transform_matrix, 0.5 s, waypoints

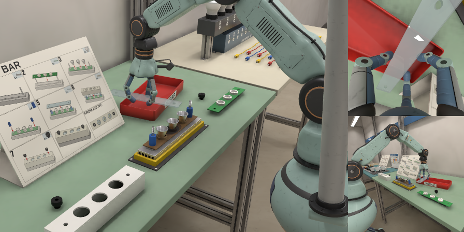R 567 -86 50, 0 0 -100, -17 98 0, 55, tips 0 -39 147, 28 19 145, -28 19 145. Base. Camera -145 1024 647, 42 -79 -45, -87 -49 5
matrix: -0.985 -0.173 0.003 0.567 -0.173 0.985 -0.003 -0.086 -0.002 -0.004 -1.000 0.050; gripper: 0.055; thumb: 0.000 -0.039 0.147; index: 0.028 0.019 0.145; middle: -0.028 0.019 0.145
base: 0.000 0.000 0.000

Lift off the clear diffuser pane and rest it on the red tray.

matrix: -0.985 -0.172 0.004 0.567 -0.172 0.985 -0.004 -0.085 -0.003 -0.005 -1.000 0.045; gripper: 0.040; thumb: 0.000 -0.029 0.144; index: 0.026 0.013 0.144; middle: -0.025 0.012 0.144
